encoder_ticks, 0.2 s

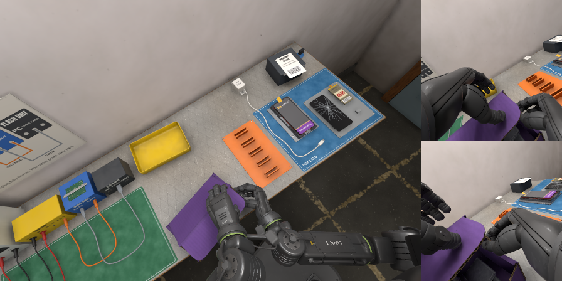R joints -10 9 -46 114 -64 -66 143, 431 -43 127, 81 40 -43, 44 -90 0, 2, tips 14 29 105, 17 45 106, 4 43 104, -10 40 101, -23 41 92. L joints 38 35 -70 133 3 -74 76, 423 -7 206, 23 -34 -91, -93 19 -31, 45, tips 12 -10 105, 18 -68 106, 3 -68 106, -10 -69 102, -23 -70 92. Torso joints 832. Base. Camera 341 44 808, 37 -20 -91, -67 -73 -11
1935,2152,1530,3345,1325,1293,3669,2,14,29,105,17,45,106,4,43,104,-10,40,101,-23,41,92,2484,2443,1252,3561,2077,1206,2910,45,12,-10,105,18,-68,106,3,-68,106,-10,-69,102,-23,-70,92,832,0,0,2048

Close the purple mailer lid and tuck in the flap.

1909,2173,1526,3369,1316,1297,3678,6,13,27,104,16,48,106,4,46,104,-10,44,101,-23,45,92,2481,2442,1250,3560,2073,1207,2911,46,13,-10,105,17,-68,106,3,-68,106,-10,-69,102,-23,-70,92,832,0,0,2048
